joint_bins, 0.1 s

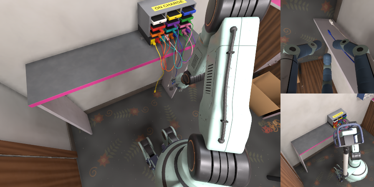R joints 33 39 127 -26 -23 15, 361 -251 652, 39 -16 -91, 85 -32 42, 26, tips 0 -21 147, 18 10 147, -18 11 147. Torso joints 158. Base. Head -25 62. Camera 40 183 1389, 43 -20 -88, -42 -91 0

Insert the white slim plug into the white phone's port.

130 141 117 115 120 125 47 128 128 128 128 128 128 128 128 128 128 128 128 128 128 128
